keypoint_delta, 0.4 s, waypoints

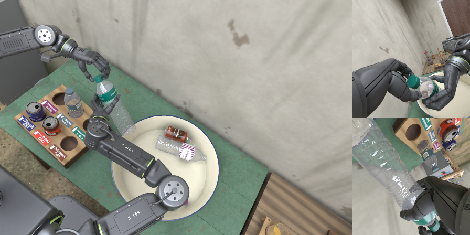R -95 799 522, 46 -7 89, -67 63 40, 50, tips 13 9 105, 17 72 106, 4 71 105, -11 71 103, -22 74 92. L -144 727 546, 46 80 -38, -85 52 7, 41, tips 12 -13 104, 18 -66 105, 3 -67 105, -11 -67 102, -23 -69 92. Base. Camera 1119, 16 86 49, 98 -18 0

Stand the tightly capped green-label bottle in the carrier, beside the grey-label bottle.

R500500500490510506510490494t500523497i500491500m500492498r501496499l499501500 L503499498510493499489506501t500493500i500507499m500506500r500508500l500509500 B500500500
